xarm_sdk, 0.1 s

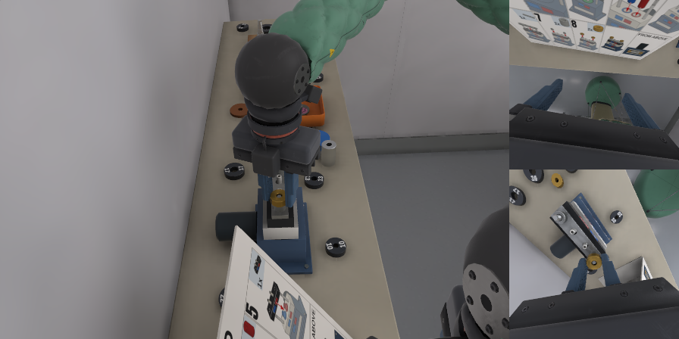R 743 -51 160, 0 0 -100, -97 26 0, 27. L 553 264 233, 0 0 -100, 0 -100 0, 110. Camera 666 402 633, 18 -72 -67, -98 -17 -8
right.set_servo_cartesian([742.8, -50.5, 160.0, 179.8, 0.2, -105.1])
right.set_gripper_position(207)
left.set_servo_cartesian([552.8, 263.6, 233.3, -179.9, 0.1, 0.0])
left.set_gripper_position(850)

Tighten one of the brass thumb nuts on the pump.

right.set_servo_cartesian([742.7, -50.4, 159.7, 179.8, 0.0, -133.1])
right.set_gripper_position(0)
left.set_servo_cartesian([552.6, 263.8, 233.2, -179.9, 0.1, 0.1])
